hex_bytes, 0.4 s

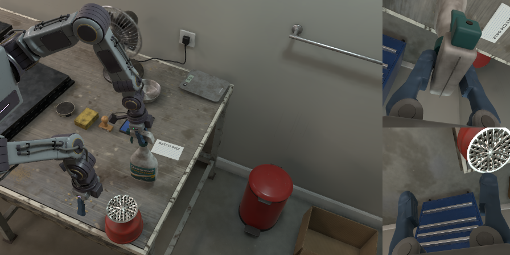R -226 1004 583, 0 100 0, 39 0 92, 72. L -93 1028 857, 15 99 -3, 22 0 98, 23. Base. Camera 1322, 6 75 66, 100 -7 0

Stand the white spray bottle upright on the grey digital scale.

8008008008008008000007F2806801800800800D41800800800
